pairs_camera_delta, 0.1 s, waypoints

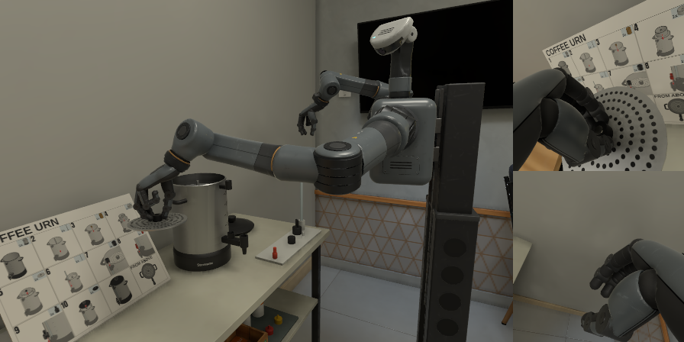R 227 -173 1507, 3 98 21, -66 -14 74, 30, tips 16 23 124, 26 70 125, 6 70 125, -13 40 66. L -252 109 861, 3 98 20, 99 -5 10, 16, tips 17 -30 124, 25 -62 125, 6 -63 124, -14 -42 56. Base. Camera 539, -3 -98 -20

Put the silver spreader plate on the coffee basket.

R: position x=+0 y=+0 z=+0 rotation rx=+0.0 ry=-0.2 rz=+0.1 grip=+1 thumb thumb_x=+0 thumb_y=-1 thumb_z=+0 index index_x=+0 index_y=+0 index_z=+0 middle middle_x=+0 middle_y=-1 middle_z=+0 ring ring_x=+0 ring_y=+0 ring_z=-1 | L: position x=+7 y=-47 z=+44 rotation rx=+0.4 ry=+6.9 rz=+1.3 grip=-15 thumb thumb_x=+1 thumb_y=-14 thumb_z=-4 index index_x=-1 index_y=+8 index_z=-2 middle middle_x=+0 middle_y=+5 middle_z=-2 ring ring_x=+0 ring_y=+1 ring_z=+1 | base forward=+0 left=+0 turn_left=+0.0
